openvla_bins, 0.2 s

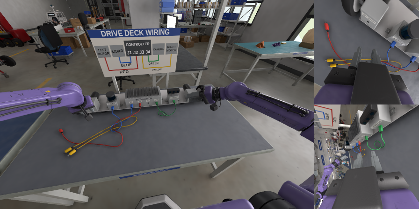R 191 -39 608, -76 9 64, 58 53 62, 27. L -384 36 583, -26 35 90, 84 -38 39, 30. Base. Camera 1378, 0 -73 -68

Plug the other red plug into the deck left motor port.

128 128 128 128 128 128 72 91 135 116 125 118 117 82 128 128 128
